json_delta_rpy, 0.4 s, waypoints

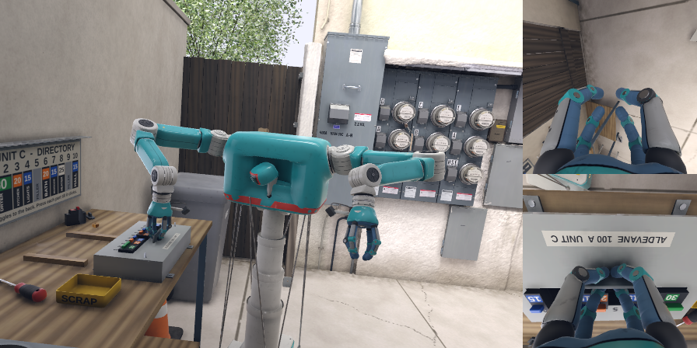R 447 -281 81, 4 -5 -100, 89 -46 6, 6, tips 0 -10 122, 11 0 122, 0 9 123, -9 0 123. L 502 391 185, 42 10 -90, -45 -84 -30, 27, tips 0 21 123, 21 0 123, 0 -20 123, -21 0 123. Base. Camera 1395 398 521, -93 -32 -17, -33 94 9

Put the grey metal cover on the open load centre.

{"right": {"position": {"x": -0.4, "y": -0.3, "z": -1.6}, "rotation": {"roll": -0.3, "pitch": 0.0, "yaw": 0.0}, "grip": 0.15, "thumb": {"thumb_x": 0.0, "thumb_y": -8.2, "thumb_z": 0.5}, "index": {"index_x": 8.2, "index_y": 0.0, "index_z": 0.5}, "middle": {"middle_x": 0.0, "middle_y": 8.4, "middle_z": 0.3}, "ring": {"ring_x": -8.7, "ring_y": 0.0, "ring_z": 0.2}}, "left": {"position": {"x": 0.2, "y": 0.0, "z": -0.1}, "thumb": {"thumb_x": 0.0, "thumb_y": 0.6, "thumb_z": -0.7}, "index": {"index_x": -0.2, "index_y": 0.0, "index_z": -0.4}, "middle": {"middle_x": 0.0, "middle_y": -0.3, "middle_z": 0.1}, "ring": {"ring_x": 0.2, "ring_y": 0.0, "ring_z": -0.4}}}
